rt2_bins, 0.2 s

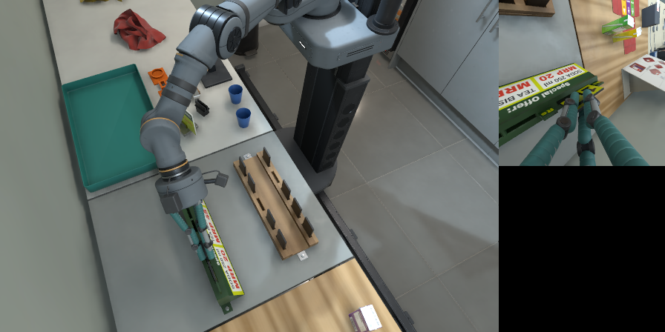R 629 520 979, 1 68 -74, -50 64 58, 10. Camera 632 765 1722, -22 -48 -85, -91 42 0

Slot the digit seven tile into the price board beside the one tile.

0 128 128 125 128 128 128 255
